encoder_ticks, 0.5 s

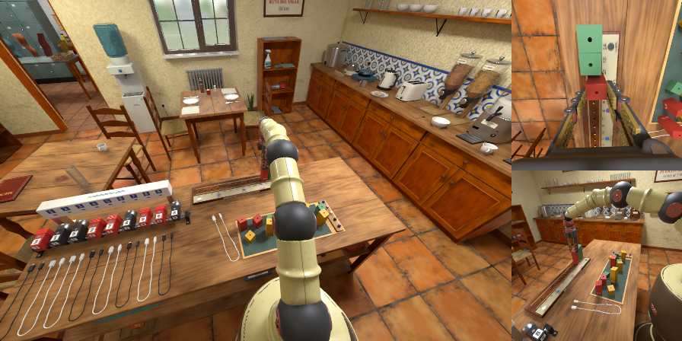R joints 34 54 12 45 1 70 -103, 705 -444 175, -1 2 -100, -93 36 1, 39. Torso joints 250. Base. Camera 48 133 947, 57 -45 -69, -61 -79 0
2430,2661,2183,2560,2055,2842,880,39,250,0,0,2048

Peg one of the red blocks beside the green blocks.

2433,2687,2169,2532,2054,2849,896,0,250,0,0,2048
